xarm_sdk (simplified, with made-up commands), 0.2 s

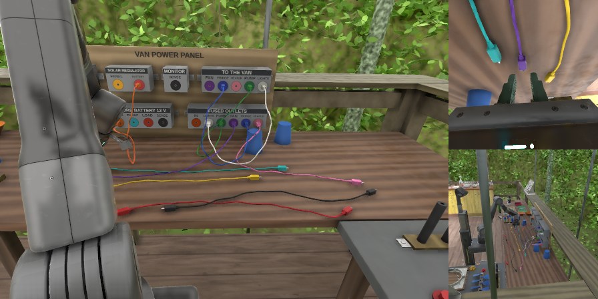R 534 242 48, 4 53 -85, -100 8 0, 24. Base. Camera -136 -151 443, 89 -7 -46, -7 -100 2
arm.set_servo_cartesian([534.4, 241.5, 48.3, 179.8, 31.9, -94.6])
arm.set_gripper_position(188)
base.move(0.0, 0.0, 0.0)

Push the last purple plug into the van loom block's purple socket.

arm.set_servo_cartesian([534.6, 240.9, 32.4, 180.0, 31.9, -93.9])
base.move(0.2, 0.0, 0.0)
